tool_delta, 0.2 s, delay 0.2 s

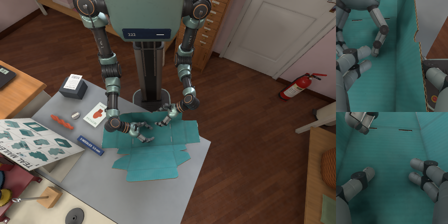R -46 893 289, 83 56 0, 8 -13 -99, 52, tips 0 -35 145, 12 34 146, -12 34 146. L -6 846 372, -76 64 -14, -8 13 99, 65, tips 0 43 145, 12 -39 147, -12 -39 147. Base. Camera 914, 6 90 44, 100 -7 0

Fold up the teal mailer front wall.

R484496509498497498505t500496502i500500500m500502501 L495479508480502474511t500505501i500492500m500492500 B500500500
